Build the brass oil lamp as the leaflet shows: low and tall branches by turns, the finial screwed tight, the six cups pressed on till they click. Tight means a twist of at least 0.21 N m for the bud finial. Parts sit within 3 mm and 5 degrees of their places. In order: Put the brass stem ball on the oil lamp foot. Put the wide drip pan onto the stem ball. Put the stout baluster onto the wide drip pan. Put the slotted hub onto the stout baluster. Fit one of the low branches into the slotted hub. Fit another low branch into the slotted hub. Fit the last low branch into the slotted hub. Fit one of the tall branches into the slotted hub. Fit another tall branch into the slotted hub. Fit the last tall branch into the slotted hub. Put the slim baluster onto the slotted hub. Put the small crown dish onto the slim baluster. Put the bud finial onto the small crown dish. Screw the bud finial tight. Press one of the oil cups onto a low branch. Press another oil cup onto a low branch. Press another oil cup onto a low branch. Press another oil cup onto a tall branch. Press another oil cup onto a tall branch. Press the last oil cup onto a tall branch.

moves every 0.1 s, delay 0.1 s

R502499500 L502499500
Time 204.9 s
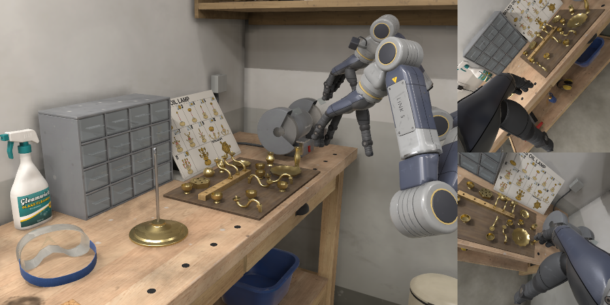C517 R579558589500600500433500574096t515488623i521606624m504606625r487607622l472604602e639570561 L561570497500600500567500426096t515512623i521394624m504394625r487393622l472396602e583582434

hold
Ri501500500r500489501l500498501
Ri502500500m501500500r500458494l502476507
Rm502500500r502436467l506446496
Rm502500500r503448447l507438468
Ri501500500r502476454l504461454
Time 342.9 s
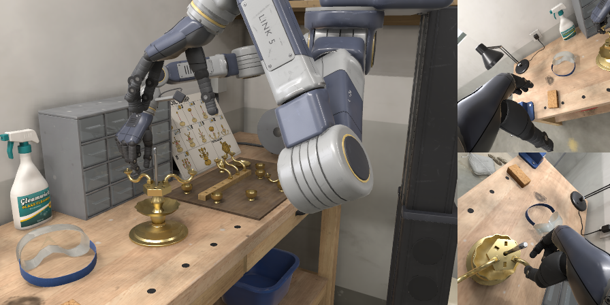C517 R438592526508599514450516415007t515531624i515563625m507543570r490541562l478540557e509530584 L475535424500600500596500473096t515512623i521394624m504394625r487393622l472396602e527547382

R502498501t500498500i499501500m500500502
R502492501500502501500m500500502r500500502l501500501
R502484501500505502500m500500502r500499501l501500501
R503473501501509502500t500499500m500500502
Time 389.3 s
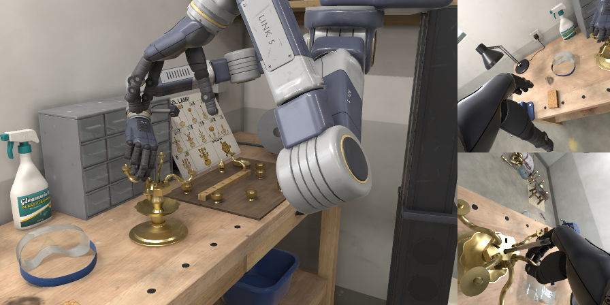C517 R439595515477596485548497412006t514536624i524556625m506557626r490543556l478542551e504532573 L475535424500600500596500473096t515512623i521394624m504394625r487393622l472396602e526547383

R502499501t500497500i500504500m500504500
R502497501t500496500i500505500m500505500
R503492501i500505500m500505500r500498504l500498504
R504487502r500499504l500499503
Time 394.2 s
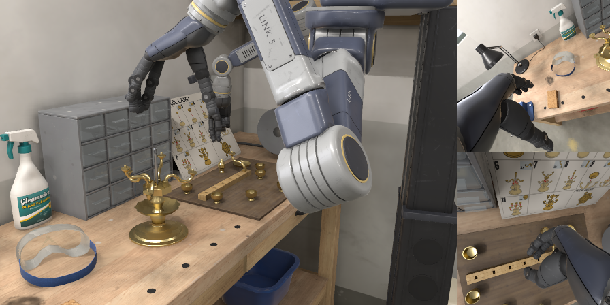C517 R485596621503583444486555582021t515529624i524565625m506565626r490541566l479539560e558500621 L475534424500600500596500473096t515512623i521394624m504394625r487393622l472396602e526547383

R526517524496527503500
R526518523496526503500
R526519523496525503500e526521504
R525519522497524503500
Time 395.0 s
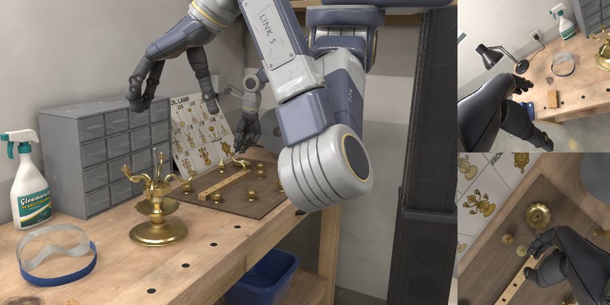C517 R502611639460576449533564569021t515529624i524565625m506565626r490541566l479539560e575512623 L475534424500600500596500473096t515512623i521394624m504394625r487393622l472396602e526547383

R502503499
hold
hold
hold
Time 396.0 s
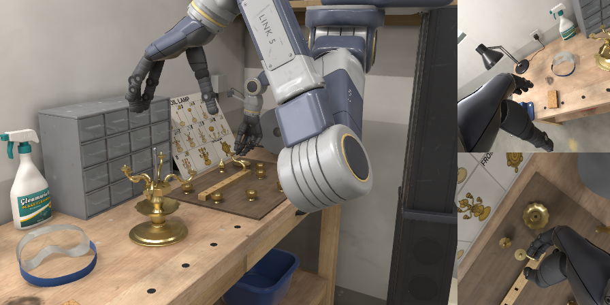C517 R501612639458576450535565568021t515529624i524565625m506565626r490541566l479539560e575512623 L475534424500600500596500473096t515512623i521394624m504394625r487393622l472396602e526547383

hold
R501500499
R502506499
R502513499
R501517499e501518499
R501517499e500520499
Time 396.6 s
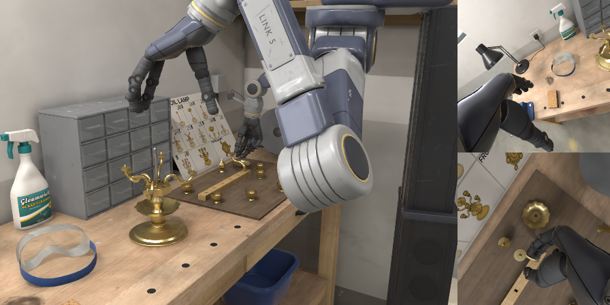C517 R502616639458576450535565568021t515529624i524565625m506565626r490541566l479539560e575517623 L475534424500600500596500473096t515512623i521394624m504394625r487393622l472396602e526547383

R502514499
R501510500500500500500
R501506499
hold
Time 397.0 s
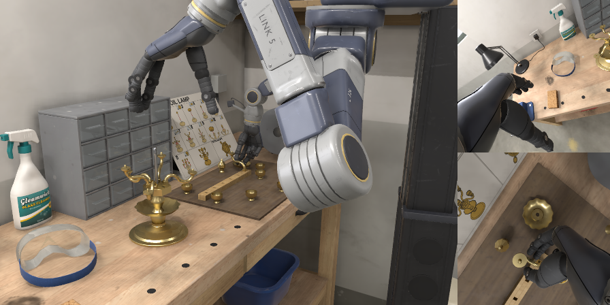C517 R502622639458575449535565568021t515529624i524565625m506565626r490541566l479539560e575521623 L475534424500600500596500473096t515512623i521394624m504394625r487393622l472396602e526547383

hold
hold
Rt500505500i500496500m500494500
hold
R500499500t500505500i500496500m500494500
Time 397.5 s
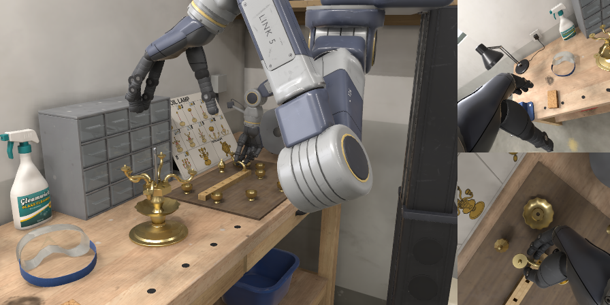C517 R502622638458575450535565568017t515531624i524563625m506563626r490541566l479539560e575521623 L475534424500600500596500473096t515512623i521394624m504394625r487393622l472396602e526547383

Rt500505500i500495500m500494499
Rt500504500m500494500
Rt500504500i500495500m500497500
Rt500500499i500495500m500500499
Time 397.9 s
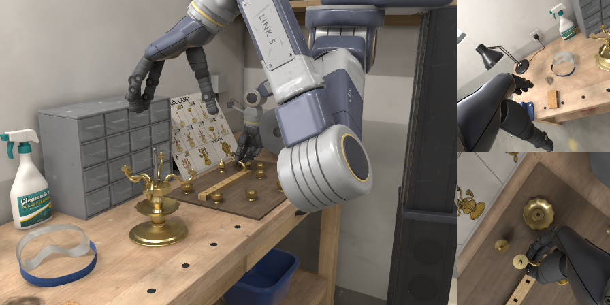C517 R502622639458576450535565568007t515535625i524558625m506557626r490541566l479539560e574521623 L475534424500600500596500473096t515512623i521394624m504394625r487393622l472396602e526547383

Ri500495500
Rt500504499i500499500m500496499
Rt501510498i499499499m500494499r500500498l500501499
Rt502514497i499497498m500493498r500500497l500500497
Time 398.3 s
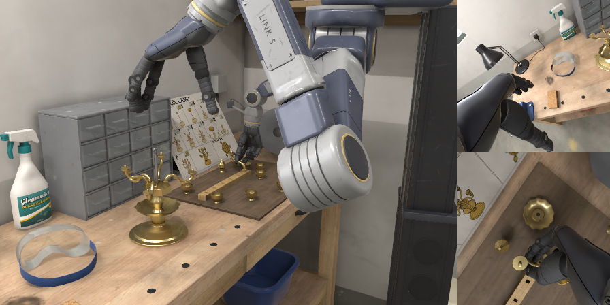C517 R502622639458575450535565568007t515534624i524555626m506557626r490541566l479539560e574521623 L475534424500600500596500473096t515512623i521394624m504394625r487393622l472396602e526547383

Rl501500497
Ri499495498m500493497r500500497l501500497
Rr500500497l501501497
Rt501511496
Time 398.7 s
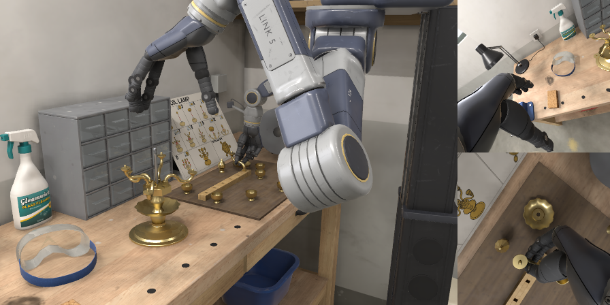C517 R502622638458575450535565568005t515536625i524556625m507556626r490541563l479539556e574521623 L475534424500600500596500473096t515512623i521394624m504394625r487393622l472396602e526547383

Rr500500497l500500498
Rr500500497l500500498
hold
Rt501511497r500501497l500501498
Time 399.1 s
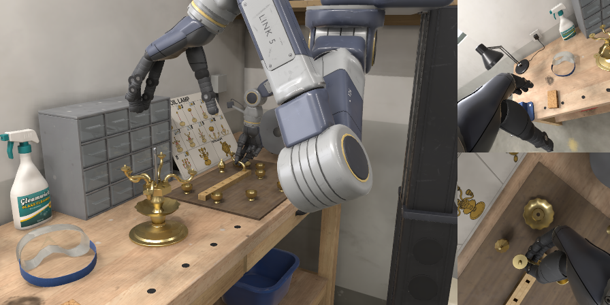C517 R502622639458576450535565568005t515536624i524556625m507556626r491540559l479540553e574521623 L475534424500600500596500473096t515512623i521394624m504394625r487393622l472396602e526547383

hold
hold
R501494500m499493496r499501499l500501499
R501488499
R500484498500499500500
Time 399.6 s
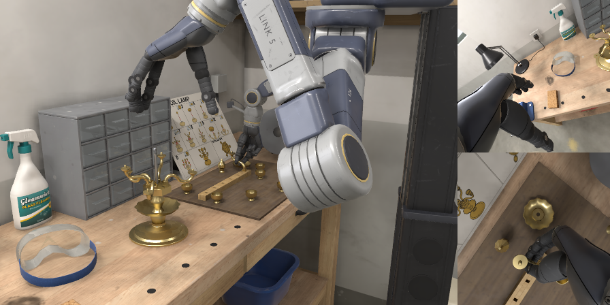C517 R502621639458575449535565568005t515536625i524556625m507556626r490542557l479541551e575520623 L475534424500600500596500473096t515512623i521394624m504394625r487393622l472396602e526547383

R499481494500496500500r500501499
R494477482500488500500
R488474470500481500500e495481501
R484473463500477500500e490481500
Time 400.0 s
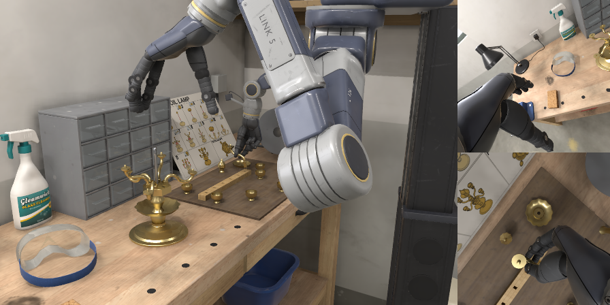C517 R500612633465576445526565572005t516536625i524556625m507556625r490543556l478541551e575513623 L475534424500600500596500473096t515512623i521394624m504394625r487393622l472396602e526547383

R483473460500474500500e489484500
R483474460500473501500e486489500
R484476461499473501500e485489499
R484478462499473501500
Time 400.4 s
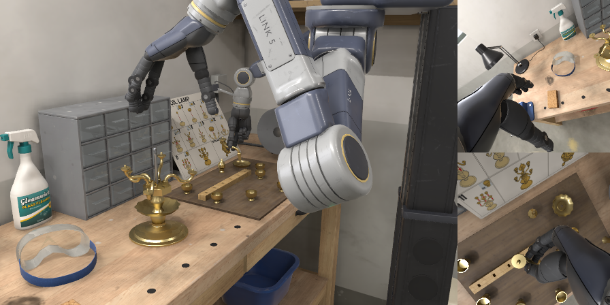C517 R493601616488576436497564577005t516536625i524556625m507556625r490543556l478541551e569507623 L475534424500600500596500473096t515512623i521394624m504394625r487393622l472396602e526547383

R485480462499473500500
R485481462500473500500
R485483462500473501500e476496497
R485483463499473501500e475496496
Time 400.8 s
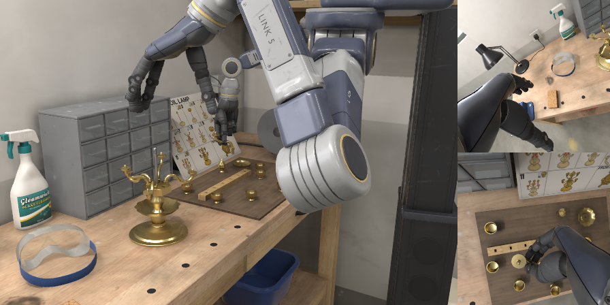C517 R488593599515576436466565568005t516536625i524556625m507556625r490543556l478541551e560505622 L475534424500600500596500473096t515512623i521394624m504394625r487393622l472396602e526547382

R485484464499473501500e471497494
R485485463499474501500
R486485463500474500500
R486486463500473500500
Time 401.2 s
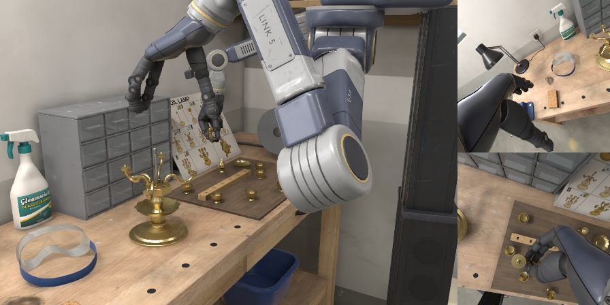C517 R482586583539575447441565548005t516536625i524556625m507556625r490543556l478541551e548504619 L475535424500600500596500473096t515512623i521394624m504394625r487393622l472396602e526547383

R486487462499473501500e466498486
R487488461499473500500e466499484
R487487461500474500500e466501482
R487488461500474501500e465503479
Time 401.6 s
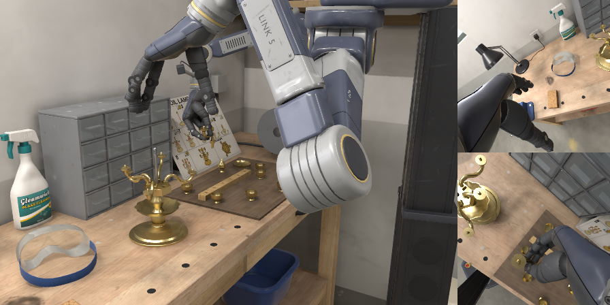C517 R476580567557575467427565520005t516536625i524556625m507556625r490543556l478541551e533504611 L475534424500600500596500473096t515512623i521394624m504394625r487393622l472396602e526547383

R487489461499473501500e465503476
R487491460499473500500e466502473
R487491459499474500500e465503469
R487491458499474500500e467503466
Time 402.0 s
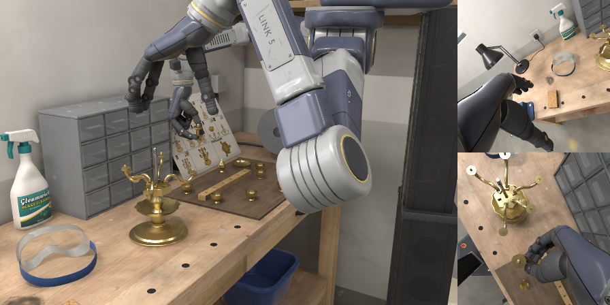C517 R470576550565575492424564488005t516536625i524556625m507556625r490543556l478541551e518505600 L475535424500600500596500473096t515512623i521394624m504394625r487393622l472396602e526547383

R488492457500473501500e468503462
R487493456500473501500e470503458
R487495455499474500500e471504453
R487499453499474500500e474508449
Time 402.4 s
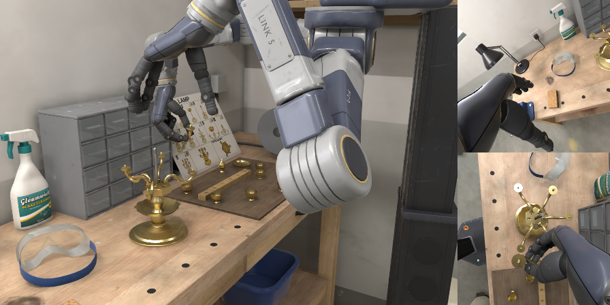C517 R464573531563575519435564459005t516536625i524556625m507556625r490543556l478541551e505506581 L475535424500600500596500473096t515512623i521394624m504394625r487393622l472396602e526547383

R487504454500474501500e478510446
R491516465500476501500e484514453
R496527478500480500500e491517465
R500530491499485500500
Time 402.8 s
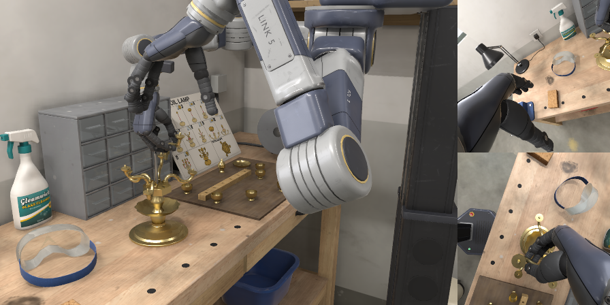C517 R458578514552575541455564438005t516536625i524556625m507556625r490543556l478541551e498512561 L475535423500600500596500473096t515512623i521394624m504394625r487393622l472396602e526547382

R501526499499489501500t500511497i499496499m499493497
R501518502
R502510501500498500500
R502504500
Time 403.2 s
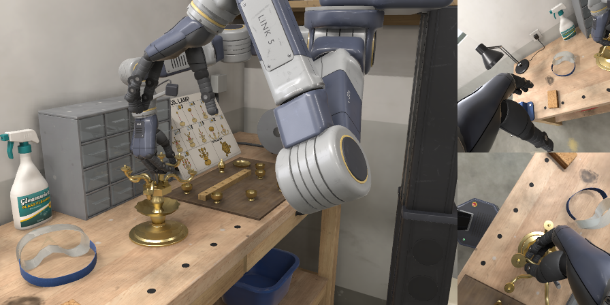C517 R458588513546575547464564432005t516536625i524557626m506556625r490543556l478541551e498517558 L475535424500600500596500473096t515512623i521394624m504394625r487393622l472396602e526547383

R502501500
hold
hold
hold
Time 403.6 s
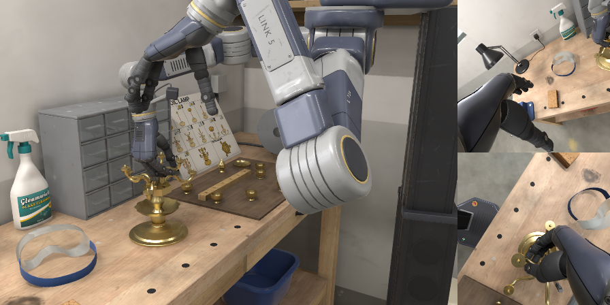C517 R458589513546575547465564432005t516536625i524557626m506556625r490543556l478541551e498517558 L475535424500600500596500473096t515512623i521394624m504394625r487393622l472396602e526547383

hold
R502499502
R502499502
hold
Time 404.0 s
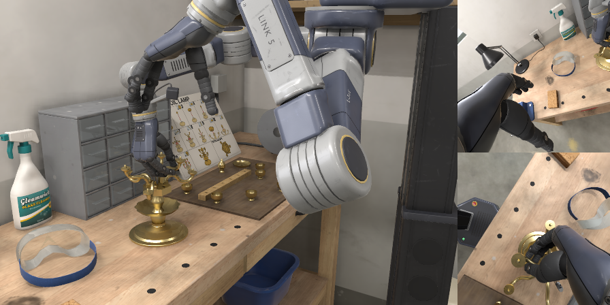C517 R458589513546575547465564432005t516536625i524557626m506556625r490543556l478541551e498517559 L475535424500600500596500473096t515512623i521394624m504394625r487393622l472396602e526547383

hold
R502500500501498497500
R501502500502495493500
R501503499502495493500t499510496
R501503499502496494500
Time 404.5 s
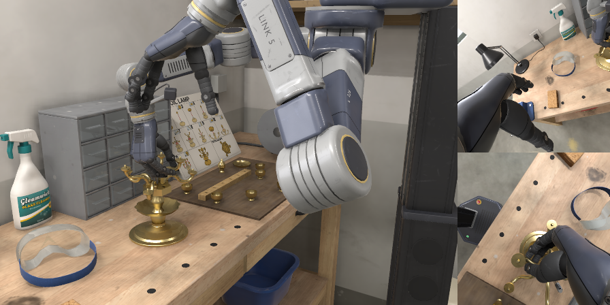C517 R458589513549571551472568432005t516536625i524557626m506556625r490543556l478541551e498519552 L475535424500600500596500473096t515512623i521394624m504394625r487393622l472396602e526547383

R502502500
hold
hold
hold
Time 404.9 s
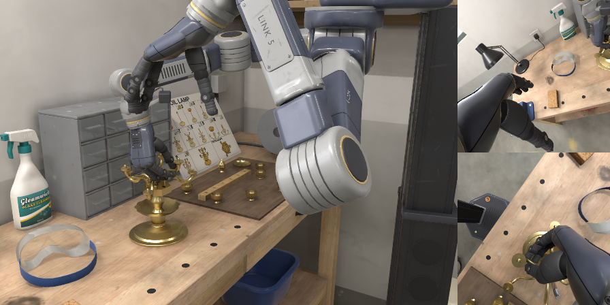C517 R458590513550568553477570432005t515536624i524556626m506555625r490543556l478541551e498520548 L475535424500600500596500473096t515512623i521394624m504394625r487393622l472396602e526547383

hold
hold
hold
R502499500500499500500
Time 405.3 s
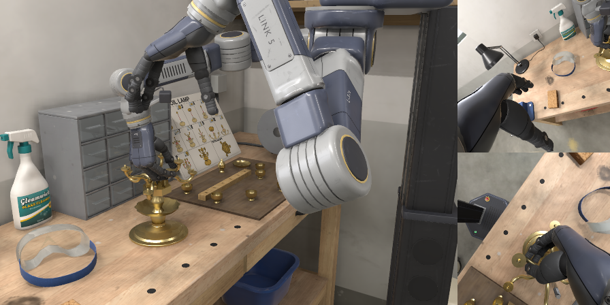C517 R458590513550568553476570432005t515536624i524556626m506555625r490543556l478541551e498520548 L475535424500600500596500473096t515512623i521394624m504394625r487393622l472396602e526547383

hold
R503499501498500501500
R503499501
R502498501499500501500
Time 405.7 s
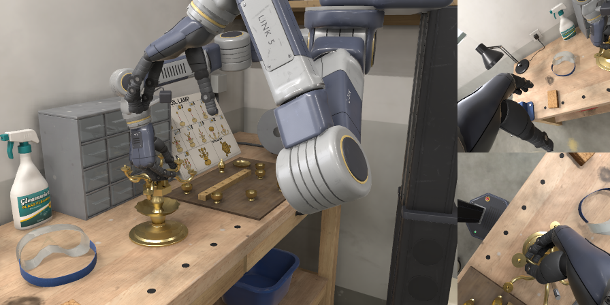C517 R458590513549570552476569431005t515536624i524556626m506555625r490543556l478541551e498520550 L475535424500600500596500473096t515512623i521394624m504394625r487393622l472396602e526547383

hold
hold
hold
hold
hold
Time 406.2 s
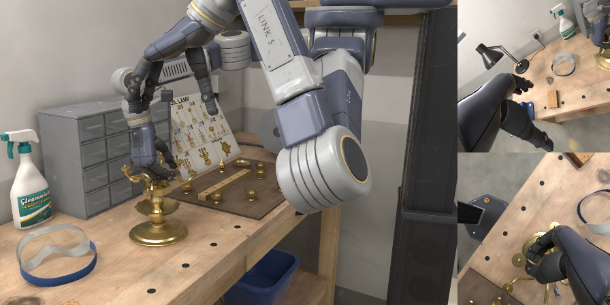C517 R458590513549570552476568431005t515536624i524556626m506555625r490543556l478541551e498520550 L475535424500600500596500473096t515512623i521394624m504394625r487393622l472396602e526547383

R502500501499501501500
R502500502
R502501502
R502502501
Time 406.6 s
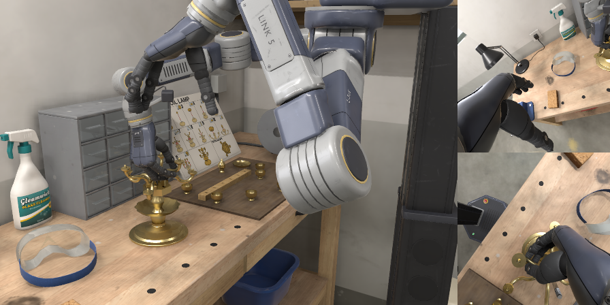C517 R458591513549571551475567431005t515536624i524556626m506555625r490543556l478541551e498520551 L475535424500600500596500473096t515512623i521394624m504394625r487393622l472396602e526547383

hold
R501501501
hold
R502500501
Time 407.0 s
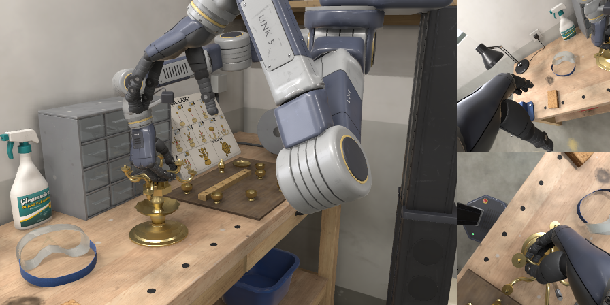C517 R458592513549571551475567431005t515536624i524556626m506555625r490543556l478541551e498521551 L475535424500600500596500473096t515512623i521394624m504394625r487393622l472396602e526547383

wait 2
R502503501
R502506500
R502507500
R502506501
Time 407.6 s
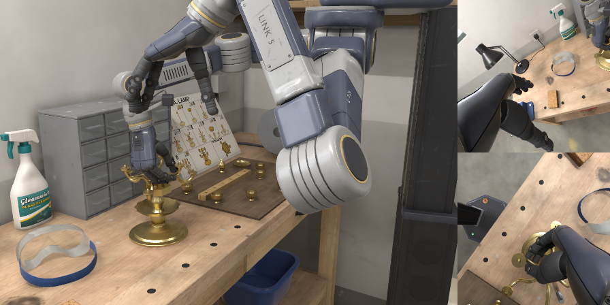C517 R458593513549571551475567431005t515536624i524556626m506555625r490543556l478541551e498522551 L475535424500600500596500473096t515512623i521394624m504394625r487393622l472396602e526547383

R502503501
hold
hold
R501501501t499505499i500498499m500497499
Rt501500500i500499500m500499500
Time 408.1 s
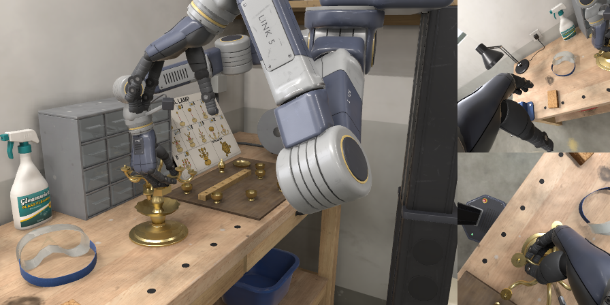C517 R458595513549571551475567431005t515536624i523556626m506555625r490543556l478541551e498523550 L475535424500600500596500473096t515512623i521394624m504394625r487393622l472396602e526547383

Rt500499500i500502500m500502500
Rt500498499i500503500m500503500
R502499501t499497500i500505500m500505500
R501498500t499495500i500506500m500507500r500499502l500499501
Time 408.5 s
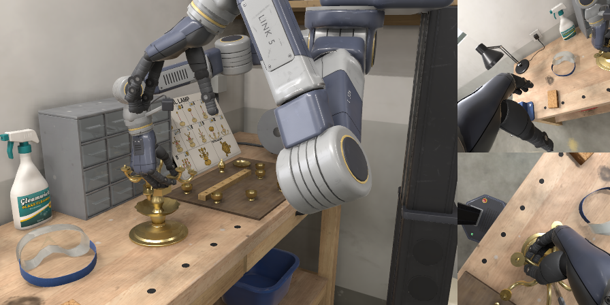C517 R458595513549571551475567431009t516533624i524558626m506557625r490543556l478541551e498523550 L475535424500600500596500473096t515512623i521394624m504394625r487393622l472396602e526547383

R499494497t500497500r500497503l501497503
R497490495t500499500r500498506l500498505
R496490494r500499504l500499503
R496492495r500500503l500500502
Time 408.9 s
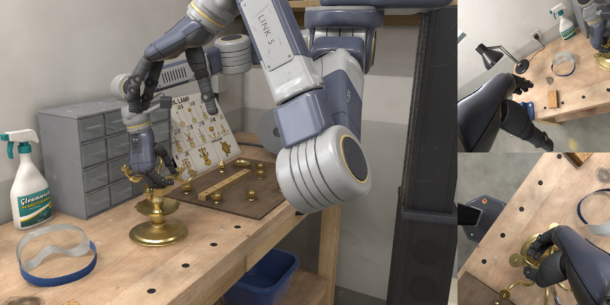C517 R457593511549571551475567431018t515530625i524563626m506563625r490540560l479539555e498522546 L475535424500600500596500473096t515512623i521394624m504394625r487393622l472396602e526547383

R499495498r500500502l501500502
Rr500500502
Rr500500502
Rr500500502l500500502
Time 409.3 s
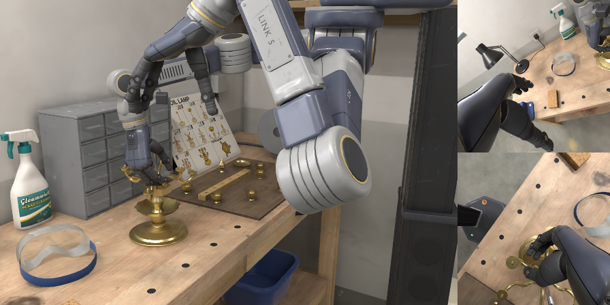C517 R456591510549571551475567431018t515530625i524563626m506563625r490540563l479539557e498522545 L475535424500600500596500473096t515512623i521394624m504394625r487393622l472396602e526547383

R502499501r500500502
Rr500500502l500500502
Re501507498
Re502512499
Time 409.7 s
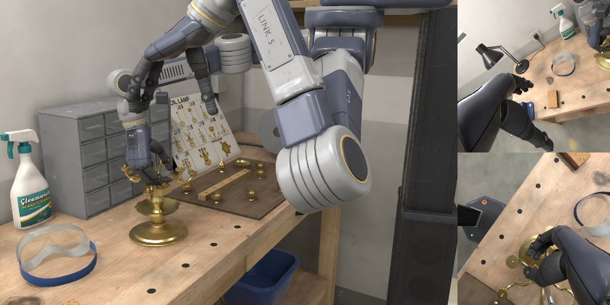C517 R456591510549571551475567431018t515530625i524563626m506563625r490540566l479539559e498523545 L475535424500600500596500473096t515512623i521394624m504394625r487393622l472396602e526547383

Re502513498
Re502512497
Re502512496
Re503512495
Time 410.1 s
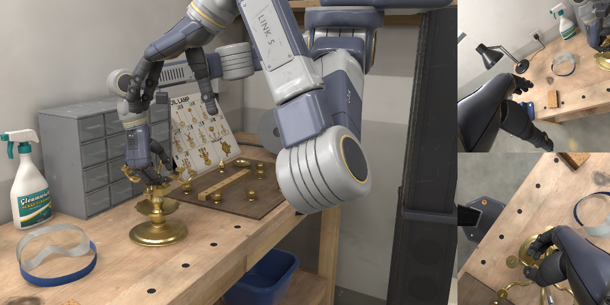C517 R456591510549571551475567430018t515530625i524564626m506563625r490540566l479539559e499528545 L475535424500600500596500473096t515512623i521394624m504394625r487393622l472396602e526547382

R502500500500500500500e504511494
Re503510493
Re504510493
R502499501
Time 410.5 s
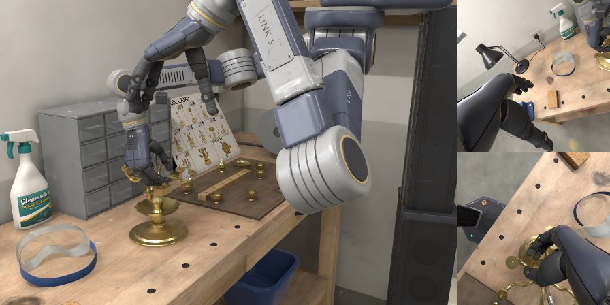C517 R456591510549571551475567430018t515530625i524564626m506563625r490540566l479539559e500533543 L475535424500600500596500473096t515512623i521394624m504394625r487393622l472396602e526547382

hold
hold
R503492503t500493500i500507500m500507500
R504484505t500491500i500509500m500509500
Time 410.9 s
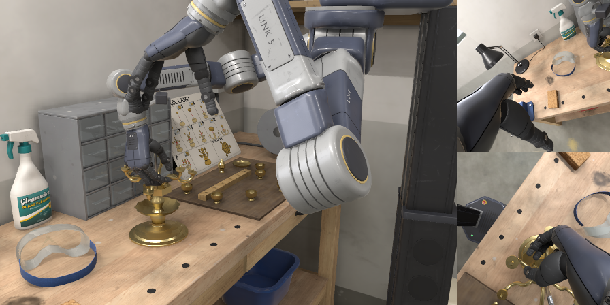C517 R456590510549571551475567431020t515529625i524565626m506565625r490540566l479539559e500533544 L475535424500600500596500473096t515512623i521394624m504394625r487393622l472396602e526547383

R506473509499502501500
R509464514498505502500
R515462524497508502500
R521467534497510503500
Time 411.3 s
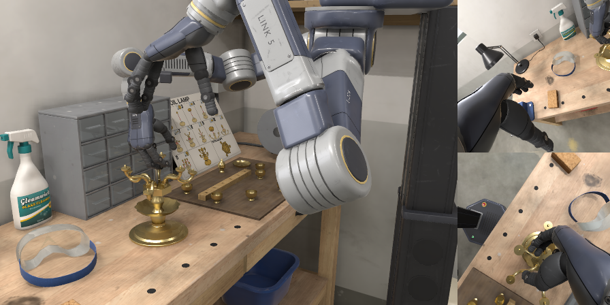C517 R459576516550573546468565431036t515522625i524572626m506572625r490540566l479539559e501534557 L475535424500600500596500473096t515512623i521394624m504394625r487393622l472396602e526547383

R527478544496513504500e519512560
R532489550496514504500e528505570
R535499553496515504500e537497573
R536504553496516505500e546494570
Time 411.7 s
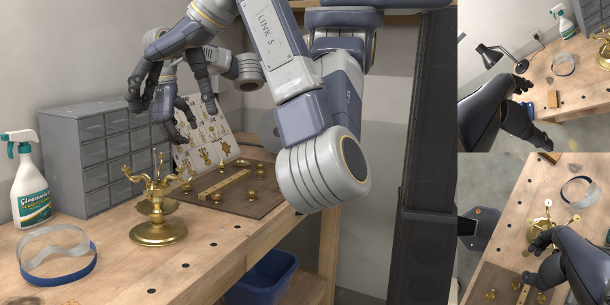C517 R471571537552580531450558435036t515522625i524572626m506572625r490540566l479539559e513537587 L475535424500600500596500473096t515512623i521394624m504394625r487393622l472396602e526547383

R537507553496516506500e554503559
R536509552497516506500e560515545
R535510551497517506500e565522533
R535511551498517507500e569523524
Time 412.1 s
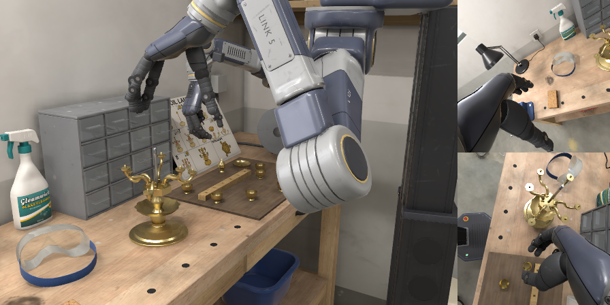C517 R486575559549586513430548448036t515522625i524572626m506572625r490540566l479539559e539542609 L475534424500600500596500473096t515512623i521394624m504394625r487393622l472396602e526547383

R536512551499518507500e572522516
R536512551499518508500e573521506
R536511550499518508500e572521496
R537512549500517508500e568519487
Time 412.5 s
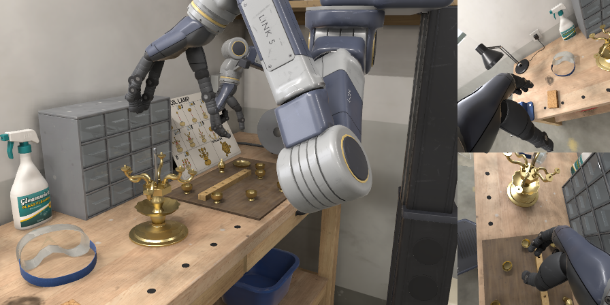C517 R501580581540592499413537469036t515522625i524572626m506572625r490540566l479539559e572552612 L475534424500600500596500473096t515512623i521394624m504394625r487393622l472396602e526547383

R537513549501517508500e564518479
R537513549502518508500e555522469
R538513548502518507500
R537513546503517507500
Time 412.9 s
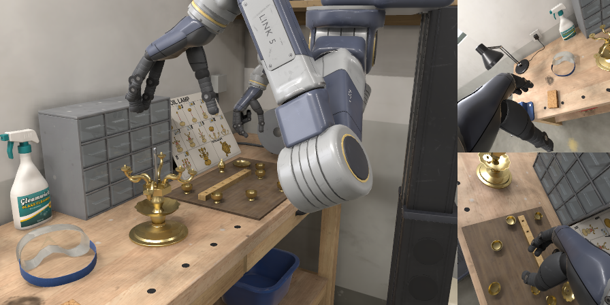C517 R516586602526596491404526494036t515522625i524572626m506572625r490540566l479539559e597561600 L475534424500600500596500473096t515512623i521394624m504394625r487393622l472396602e526547383

R532512539503514506500
R526510532503511505500e503525466
R523508529503511504500e481537461
R527511533503512504500e472536461
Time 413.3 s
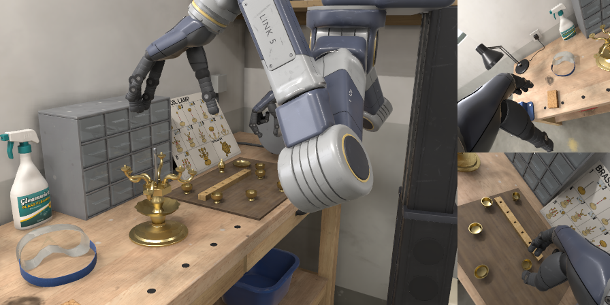C517 R528591618516598490403517514036t515522625i524572626m506572625r490540566l479539559e601573584 L475534424500600500596500473096t515512623i521394624m504394625r487393622l472396602e526547383

R534514540504514504500e474527466
R539516543504515505500e479518476
R540517544504515505500e481512485
R539517545505514504500e481507494
